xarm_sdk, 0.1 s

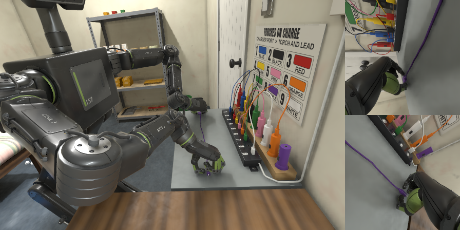R 496 -80 797, 7 -25 -97, 99 15 3, 10, tips 18 29 106, 18 65 107, 7 44 74, -10 40 66, -21 39 59. L 428 353 811, -8 70 -71, -98 -19 -8, 11, tips 11 -28 124, 15 -66 126, 6 -44 74, -10 -40 66, -21 -39 59. Base. Camera 523 -511 1241, -25 86 -44, 97 23 -11
right.set_servo_cartesian([496.5, -79.7, 797.1, 178.2, 15.0, 98.0])
right.set_gripper_position(89)
right.move_thumb(17.5, 29.3, 106.0)
right.move_index(17.8, 65.0, 107.5)
right.move_middle(6.5, 43.6, 74.4)
right.move_ring(-9.8, 40.4, 65.9)
right.move_little(-21.3, 38.9, 59.4)
left.set_servo_cartesian([427.9, 353.0, 811.0, -173.9, 44.7, -74.6])
left.set_gripper_position(102)
left.move_thumb(10.7, -28.3, 124.0)
left.move_index(14.9, -65.7, 125.6)
left.move_middle(6.4, -43.8, 73.9)
left.move_ring(-9.7, -39.8, 65.8)
left.move_little(-21.4, -38.7, 59.3)
base.move(0.0, 0.0, 0.0)

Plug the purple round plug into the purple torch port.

right.set_servo_cartesian([496.1, -79.6, 794.8, 178.5, 15.0, 98.1])
right.move_thumb(17.6, 29.1, 106.4)
right.move_index(17.8, 65.0, 107.9)
right.move_middle(6.5, 43.6, 74.6)
right.move_ring(-9.8, 40.4, 66.0)
right.move_little(-21.0, 38.9, 59.4)
left.set_servo_cartesian([427.4, 354.2, 807.7, -174.1, 44.6, -74.8])
left.set_gripper_position(105)
left.move_thumb(16.7, -28.3, 125.0)
left.move_index(14.7, -65.5, 125.5)
left.move_middle(6.4, -44.1, 73.5)
left.move_ring(-9.8, -39.8, 65.8)
left.move_little(-21.1, -38.6, 59.3)
